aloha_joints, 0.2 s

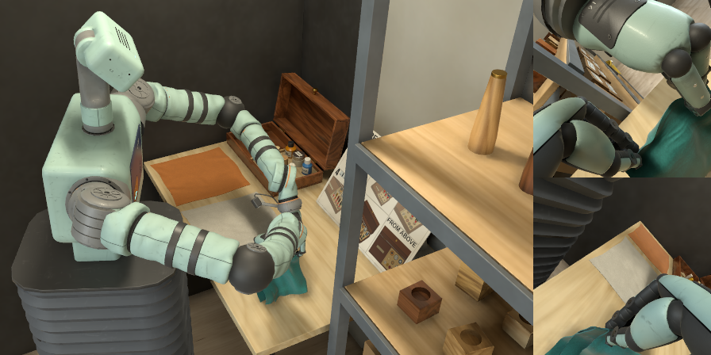R joints 78 39 -94 95 126 -47 -48, 380 -9 115, 0 0 -100, -39 92 0, 0, tips 9 31 105, 17 39 105, 3 42 106. L joints 62 40 -72 96 80 -50 14, 462 20 117, 1 -1 -100, -39 92 -1, 0, tips 13 -29 105, 18 -40 105, 4 -42 105. Torso joints 299. Base. Camera 313 -1149 1218, 5 81 -59, 100 -6 0
[1.077, 0.704, -1.260, 1.673, 1.398, -0.872, 0.237, 0.00, 0.013, -0.029, 0.105, 0.018, -0.040, 0.105, 0.004, -0.042, 0.105, 1.367, 0.679, -1.640, 1.663, 2.205, -0.814, -0.838, 0.00, 0.009, 0.031, 0.105, 0.017, 0.039, 0.105, 0.003, 0.042, 0.106, 0.299, 0.000, 0.000, 0.000]

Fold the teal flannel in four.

[1.036, 0.741, -1.263, 1.698, 1.379, -0.844, 0.209, 0.00, 0.016, -0.060, 0.091, 0.015, -0.024, 0.097, 0.004, -0.032, 0.100, 1.365, 0.624, -1.663, 1.643, 2.163, -0.769, -0.815, 0.00, 0.016, 0.063, 0.090, 0.016, 0.023, 0.096, 0.004, 0.031, 0.100, 0.298, 0.000, 0.000, 0.000]
